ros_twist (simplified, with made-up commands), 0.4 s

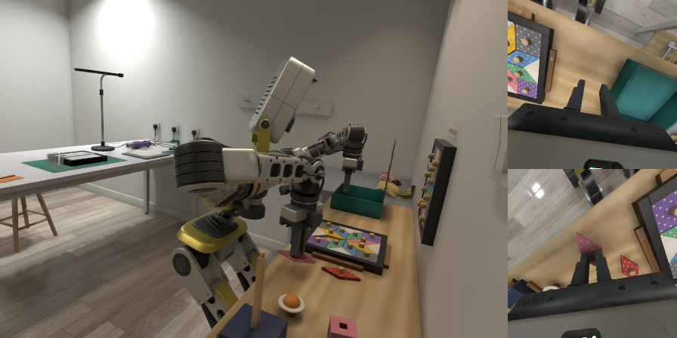R 280 -204 857, 0 0 -100, 33 95 0, 13. L 293 250 922, 0 0 -100, -16 99 0, 28. Base. Camera 486 -866 1214, -46 86 -23, 87 49 9

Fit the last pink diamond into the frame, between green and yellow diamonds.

right_twist: {linear: {x: 0.027, y: 0.173, z: 0.026}, angular: {x: 0.00, y: -0.01, z: 0.30}}
right_gripper: {position: 0.000}
left_twist: {linear: {x: 0.000, y: 0.000, z: 0.000}, angular: {x: 0.00, y: 0.00, z: 0.00}}
left_gripper: {position: 0.028}
cmd_vel: {linear: {x: 0.000, y: 0.000}, angular: {z: 0.000}}
